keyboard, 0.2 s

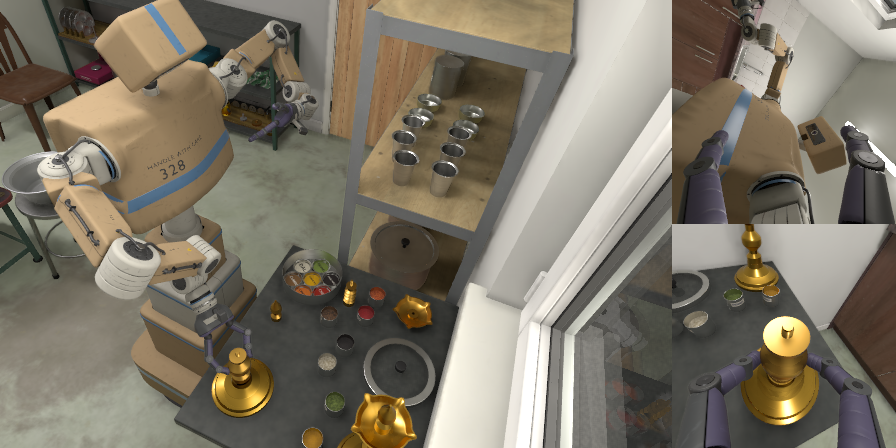R -169 992 507, 52 64 -56, -72 -3 -69, 47, tips 0 -33 145, 0 31 146. L -163 712 1123, -51 -21 -84, 52 -85 -10, 126, tips 0 75 146, 0 -74 147. Base. Camera 1119, 5 70 71, 100 -7 0

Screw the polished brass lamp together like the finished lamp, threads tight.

R> d1 i6 e8 j5 x15 thumb 0 -4 1 index 0 5 3
